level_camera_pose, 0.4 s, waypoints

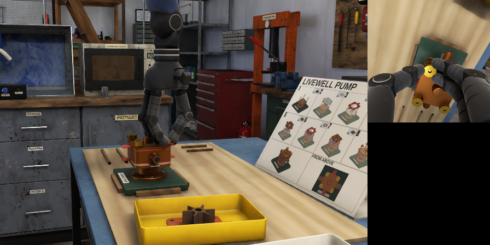R -39 197 1003, 0 100 0, -83 1 -55, 11, tips 0 -19 177, 15 14 177, -15 16 178. Base. Camera 331, 0 16 99, 100 -1 0
R490549501500600500417501445011t500500500i500500500m500500500 B500500500

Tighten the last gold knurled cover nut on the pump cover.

R490549500500600500402500519000t500508497i500495499m500494498
